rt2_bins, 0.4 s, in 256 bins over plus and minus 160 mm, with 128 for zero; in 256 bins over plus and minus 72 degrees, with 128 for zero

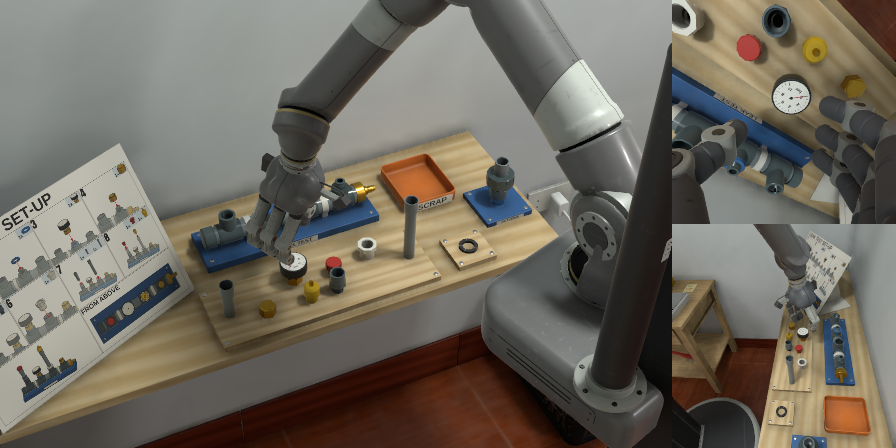R 614 151 110, 16 4 -99, -30 95 -1, 67, tips 0 -48 176, 30 42 178, 0 42 178, -30 42 178. Base. Camera -484 941 1395, 56 -46 -68, -64 -77 -1

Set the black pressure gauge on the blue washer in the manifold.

0 119 131 113 125 140 120 152 128 129 128 128 127 128 128 127 128 128 127 128 128 128 128
